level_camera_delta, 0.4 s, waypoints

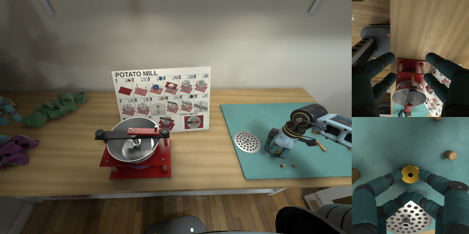R 415 544 283, 0 100 0, -41 0 -91, 20, tips 19 -18 130, 19 18 130, -19 7 126, -19 -5 126. L -445 284 206, 18 98 3, -16 0 99, 45, tips 18 30 131, 19 -31 131, -19 -30 131, -19 30 131. Base. Camera 1411, 0 76 65, 100 0 0

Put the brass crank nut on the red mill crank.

R497466500500499500486t500506499i500490497m500503503r500497503 L499500500500501500500t501501500i500500500m500501500r500500500 B500500500
